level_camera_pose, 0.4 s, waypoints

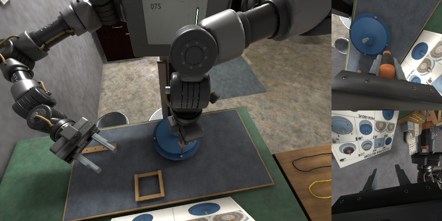R -169 397 143, 86 6 -51, 51 0 86, 46. L 37 454 225, 0 100 0, 33 0 -94, 29. Base. Camera 672, -3 81 58, 100 4 0
R458599286586506449551500586046 L509613306500600500533500406029 B500500500

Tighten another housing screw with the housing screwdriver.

L509616306500600500522500403000
